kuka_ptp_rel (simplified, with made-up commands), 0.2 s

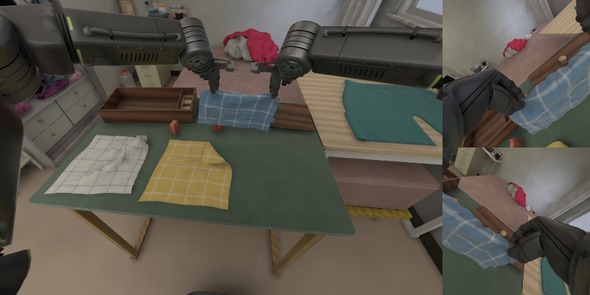R joints 117 28 -111 91 69 -65 74, 637 -103 205, 16 -2 -99, 98 -7 16, 3, tips 14 28 104, 19 50 104, 6 37 105, -8 36 48, -18 35 44. L joints 121 25 -118 86 77 -52 67, 650 77 204, 16 -3 -99, -98 7 -16, 0, tips 13 -28 104, 20 -41 105, 5 -38 105, -8 -35 48, -18 -35 44. Torso joints 569. Base. Camera 135 7 480, 69 6 -72, 9 -100 0

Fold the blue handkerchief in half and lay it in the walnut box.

R: PTP_REL {A1 -2.11, A2 -7.76, A3 0.09, A4 -9.45, A5 -0.81, A6 0.02, A7 0.96}
R: GRIP(0.0)
L: PTP_REL {A1 -3.16, A2 1.65, A3 0.98, A4 -6.91, A5 1.82, A6 4.78, A7 -9.81}
